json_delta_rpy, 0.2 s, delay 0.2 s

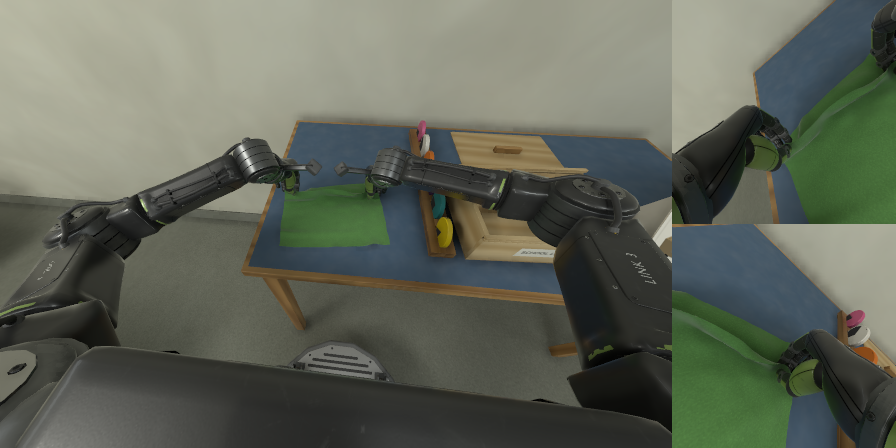R 574 -42 14, 0 1 -100, 100 4 0, 0, tips 16 44 121, 21 59 124, 4 57 124, -13 56 122, -27 58 110. L 525 177 57, 4 -2 -100, -100 -4 -4, 0, tips 16 -46 121, 22 -59 125, 4 -58 124, -13 -55 122, -28 -57 109. Base. Camera 95 9 513, 59 6 -81, 11 -99 0

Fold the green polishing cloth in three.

{"right": {"position": {"x": 0.0, "y": 0.9, "z": 3.1}, "thumb": {"thumb_x": -0.2, "thumb_y": 1.0, "thumb_z": 0.2}}, "left": {"position": {"x": 0.1, "y": -1.1, "z": -0.1}}}
